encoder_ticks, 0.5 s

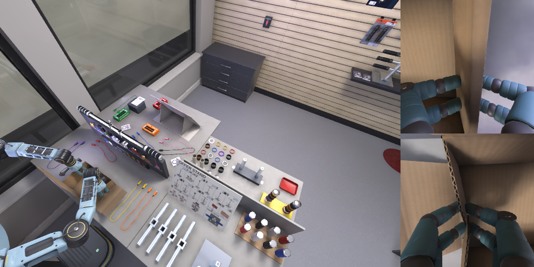R joints 63 30 -78 82 75 -91 -39, 470 -130 817, -18 0 -98, 0 100 0, 0, tips 19 -11 131, 19 3 123, -19 6 126, -19 -7 126. L joints 78 30 -100 86 80 -73 -29, 492 111 812, 1 -1 -100, -4 100 -1, 14, tips 19 17 107, 19 -14 105, -19 -14 104, -19 16 107. Torso joints 694. Base. Camera 481 -838 1930, 53 31 -79, 53 -85 3
2767,2385,1155,2983,2904,1013,1606,0,19,-11,131,19,3,123,-19,6,126,-19,-7,126,2936,2385,906,3029,2960,1222,1722,14,19,17,107,19,-14,105,-19,-14,104,-19,16,107,694,0,0,2048

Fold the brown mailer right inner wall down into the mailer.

2766,2381,1155,2976,2904,1015,1604,0,19,7,122,19,-11,116,-19,-6,119,-19,8,118,2927,2397,901,3024,2957,1229,1705,0,19,10,101,19,-5,98,-19,-5,98,-19,4,97,693,0,0,2048
